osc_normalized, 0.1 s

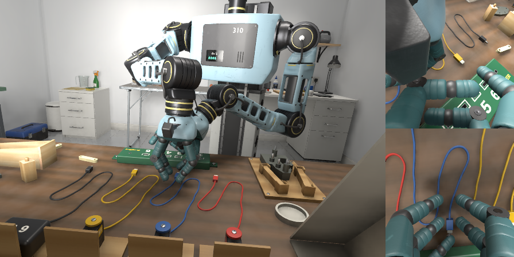R 521 45 759, 10 3 -99, 29 -96 0, 16, tips 19 -16 131, 19 16 131, -19 16 131, -19 -16 131. L 467 -10 778, 69 -36 -63, -29 -93 21, 8, tips 19 45 131, 19 20 93, -19 -44 131, -19 -20 93. Base. Camera 935 287 1002, -86 -42 -27, -45 89 6

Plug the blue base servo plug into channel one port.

[0.001, 0.002, -0.015, 0.000, 0.000, 0.000, 0.71, 0.000, 0.000, 0.000, 0.000, 0.000, 0.000, 0.000, 0.000, 0.000, 0.000, 0.000, 0.000, -0.002, -0.001, -0.008, 0.000, 0.000, 0.000, 0.85, 0.000, 0.000, 0.000, 0.000, 0.000, 0.000, 0.000, 0.000, 0.000, 0.000, 0.000, 0.000, 0.000, 0.000, 0.000]
